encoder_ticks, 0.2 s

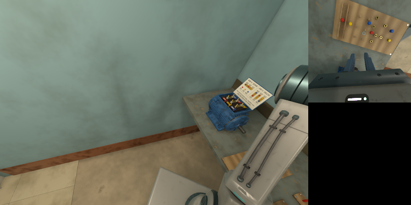R joints 7 34 -31 105 23 47 71, 485 -257 150, 0 0 -100, -86 52 0, 25. Torso joints 545. Base. Camera -2 181 749, 64 26 -73, 38 -92 0
2133,2433,1694,3244,2308,2586,2856,25,545,0,0,2048

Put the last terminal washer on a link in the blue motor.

2173,2473,1701,3289,2364,2514,2865,25,545,0,0,2048
